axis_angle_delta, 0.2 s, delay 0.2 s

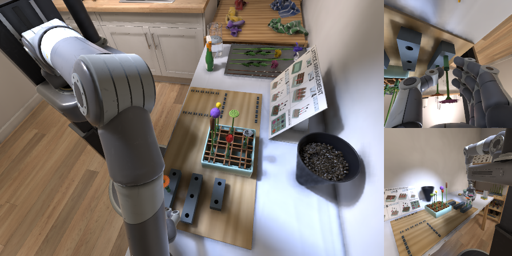R 438 -138 117, -54 37 -76, -66 -74 10, 19, tips 0 -21 175, 30 21 178, 0 21 178, -30 21 178. Base. Camera 682 -148 835, -42 42 -80, 79 60 -10

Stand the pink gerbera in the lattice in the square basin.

position: -1.6 1.7 0.1; rotation: -0.22 0.79 0.57 0.1; gripper: 2.1; thumb: 0.0 -0.2 0.0; index: 0.0 0.0 0.1; middle: 0.0 0.0 0.1; ring: 0.0 0.0 0.1
base: 0.0 0.0 0.0
